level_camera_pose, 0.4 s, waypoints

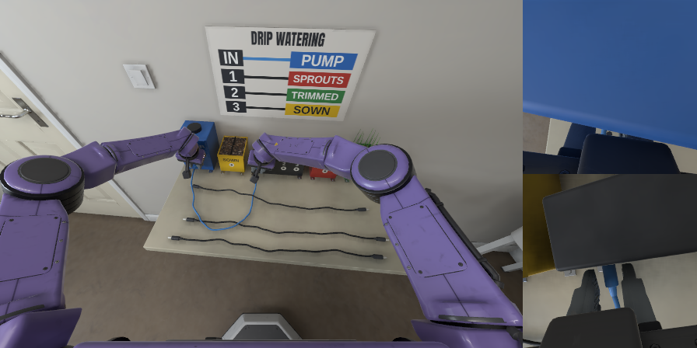R -14 588 543, -15 90 40, 98 20 -9, 26. L -277 587 567, -14 91 39, 98 19 -9, 26. Base. Head 0 49. Camera 643, 0 75 66, 100 0 0
R496647386485590540598520491026 L431647392486591539598519491026 B500500500 E500500

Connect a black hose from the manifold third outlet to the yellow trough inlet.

R499640381490591539596519479026 L431640388483591538598518499026
